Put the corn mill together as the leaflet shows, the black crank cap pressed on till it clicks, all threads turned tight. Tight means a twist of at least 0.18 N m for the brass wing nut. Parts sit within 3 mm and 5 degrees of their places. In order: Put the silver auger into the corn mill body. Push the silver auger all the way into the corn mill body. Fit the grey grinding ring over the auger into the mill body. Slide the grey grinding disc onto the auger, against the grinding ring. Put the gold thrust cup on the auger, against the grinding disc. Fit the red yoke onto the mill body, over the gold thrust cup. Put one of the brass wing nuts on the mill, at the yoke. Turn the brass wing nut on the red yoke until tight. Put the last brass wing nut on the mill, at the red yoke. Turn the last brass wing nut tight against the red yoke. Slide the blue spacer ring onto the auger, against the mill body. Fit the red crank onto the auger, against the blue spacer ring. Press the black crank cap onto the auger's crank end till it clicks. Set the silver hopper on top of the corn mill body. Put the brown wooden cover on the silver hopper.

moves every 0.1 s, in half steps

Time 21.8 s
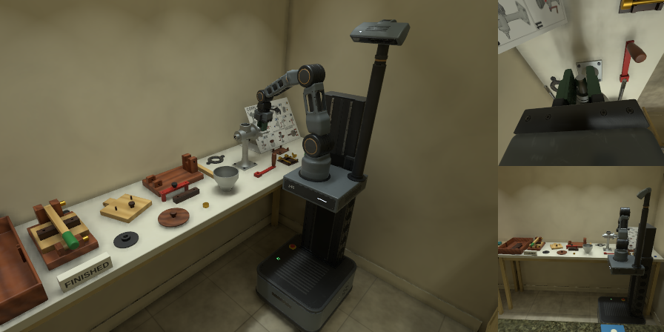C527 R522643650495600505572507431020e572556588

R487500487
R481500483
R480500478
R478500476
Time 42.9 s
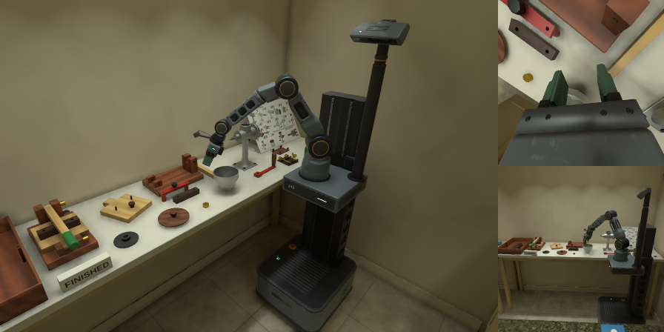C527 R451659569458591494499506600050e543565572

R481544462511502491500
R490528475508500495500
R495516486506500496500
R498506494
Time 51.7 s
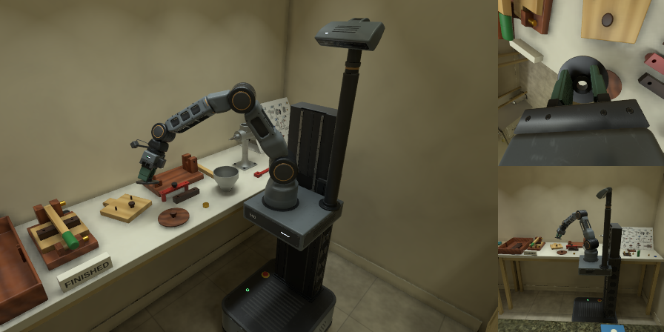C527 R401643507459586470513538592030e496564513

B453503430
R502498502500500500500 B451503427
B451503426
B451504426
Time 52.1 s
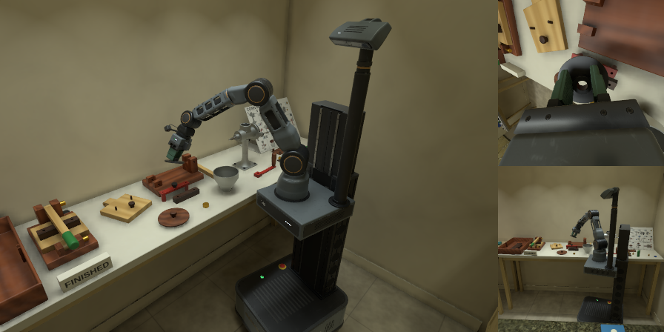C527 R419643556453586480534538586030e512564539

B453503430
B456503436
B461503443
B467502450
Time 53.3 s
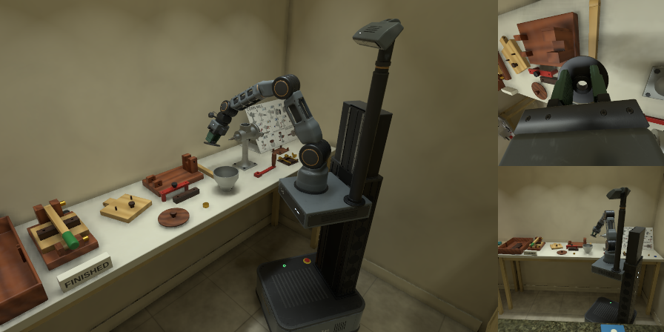C527 R453644605450586493556538574030e542564566

hold
R510488505492502503500 B500500500
R519474513485504509500
R530454522481506513500
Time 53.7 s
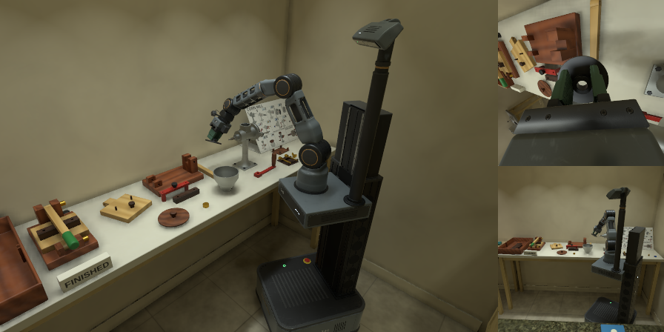C527 R456640607446583488555546569030e544564566

R540436529479506512500
R546424534479506510500
R547420536481506511500
R549422538481504511500
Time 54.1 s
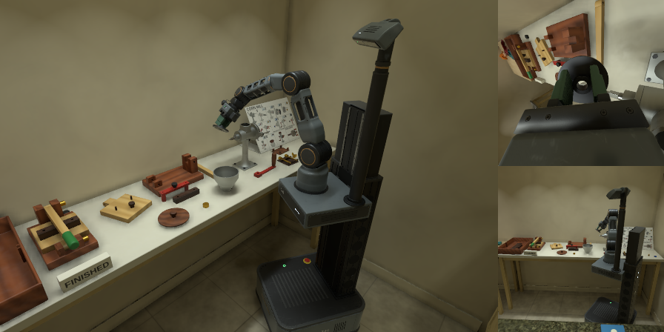C527 R466623614438575479553561559030e552560567

R553426540481504511500
R557430544483504509500
R559434545483506509500
R562442549481506511500
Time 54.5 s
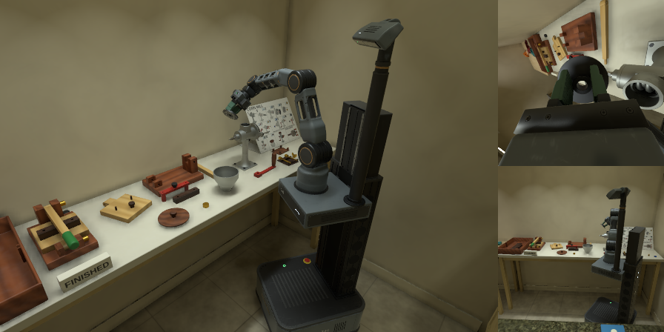C527 R479608624431567472550572548030e558559568

R566450551479506510500
R570462555479506512500
R574476558479506512500
R576496558479506512500
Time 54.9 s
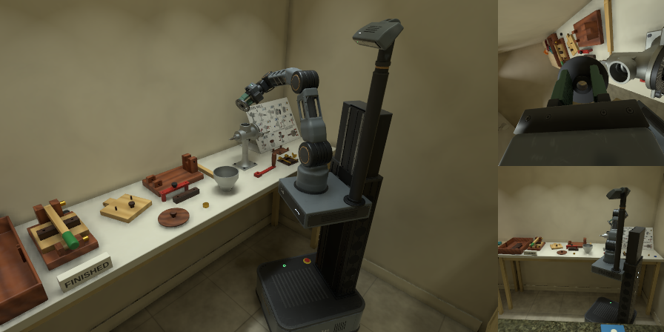C527 R495601636424555465545583534030e563561575

R574514556477506512500
R570534551477506512500
R565550547479506512500
R557562540479506512500
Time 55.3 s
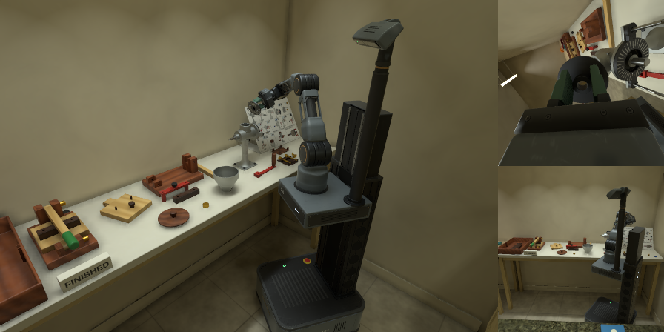C527 R511609647418541461537591517030e567566586

R549572536479506512500
R540580529479506510500
R533586521479506510500
R523588512477506512500
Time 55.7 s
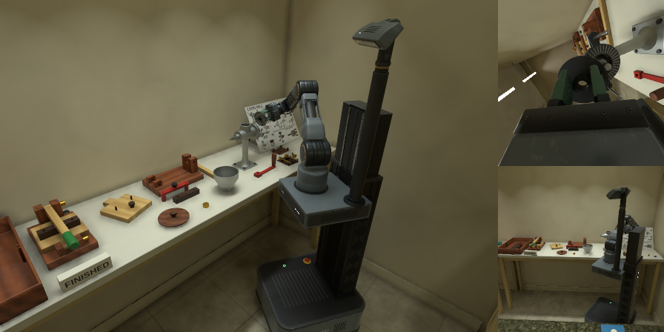C527 R519628653413527459529596500030e570575597

R514584503477506514500
R502566494477506512500
R491544485481506511500
R487522483487504507500
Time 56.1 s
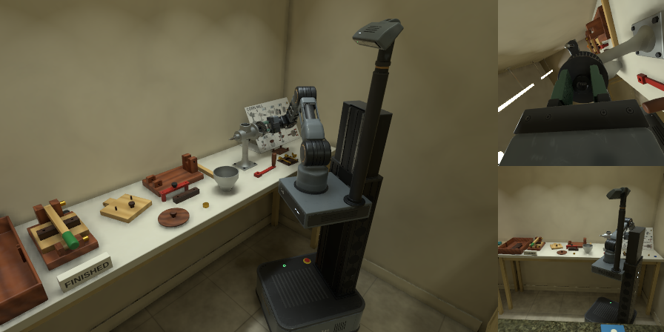C527 R519641652409512460520597484030e571583605

R489508487492502505500
hold
R498498498498500500500
hold
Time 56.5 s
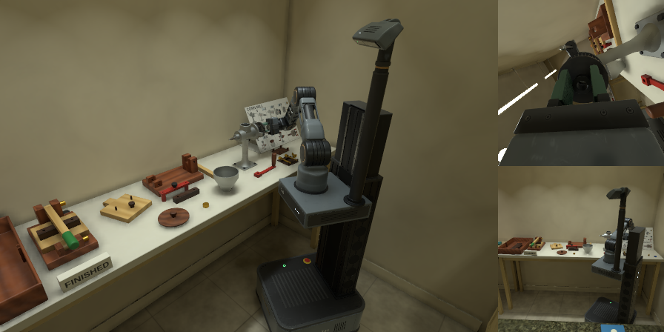C527 R518641650409510460518597482030e570584605

hold
hold
R494498494500498502500
R487496489500496502500
R487498489
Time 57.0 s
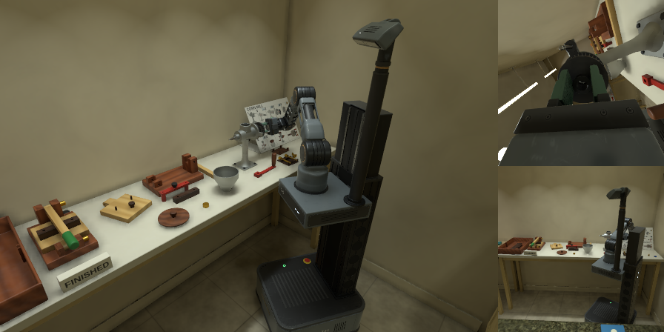C527 R516641649409509459518597482030e569583605

R489498489
R487498485
R485498483
R483498481
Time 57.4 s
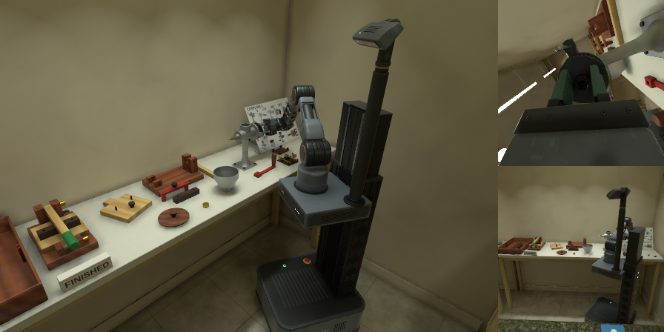C527 R514641646409509459518597482030e568582603

R483498483
R485498485
R489498489
hold
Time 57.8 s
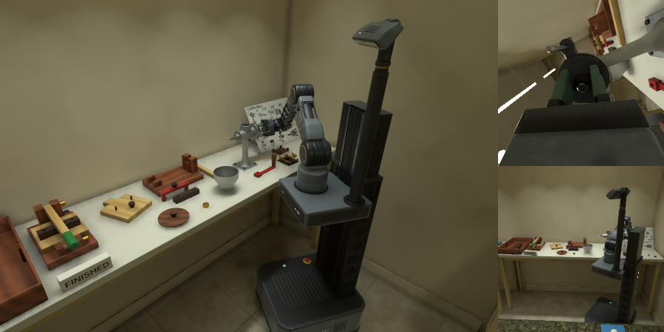C527 R510641643409509459518597482030e566580602

hold
R500500498500500500515
hold
hold
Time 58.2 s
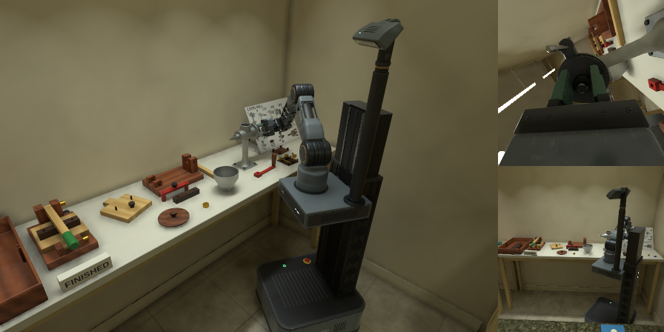C527 R510641643409509459518597482032e566580602

hold
R498500500
hold
R502500502
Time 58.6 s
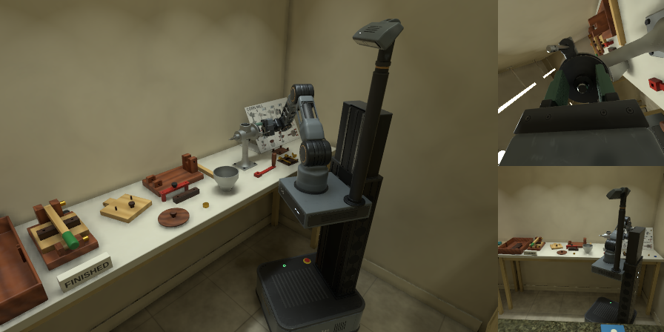C527 R510641643409509459518597482045e566580602

R513500515
R528500528502498498500
R538500531510488495500
R542498527517478489500
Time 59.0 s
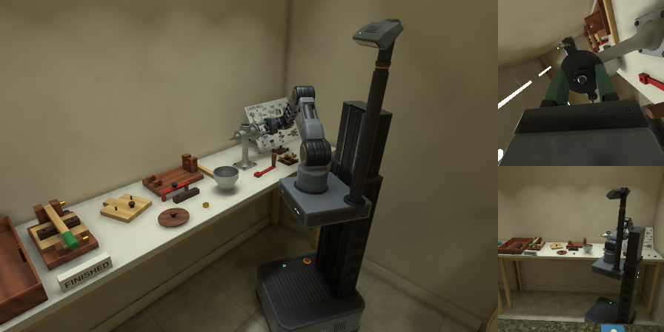C527 R517641648413514454522597489045e568583604

R543494517521476488500
R540490507521474488500
R538484499521474488500
R537482493523474490500
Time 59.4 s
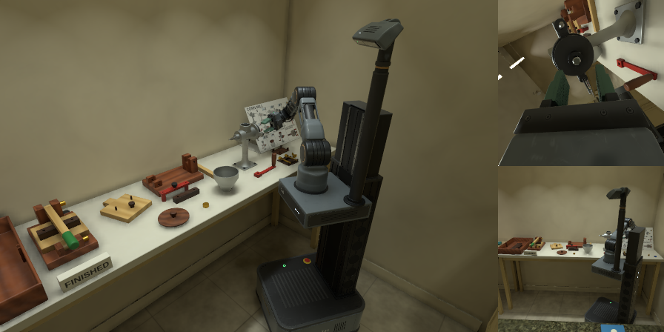C527 R526638650425531441532594510045e570584605

R533478484523472492500
R530476478523472494500
R528476470521472494500
R525476466521472494500
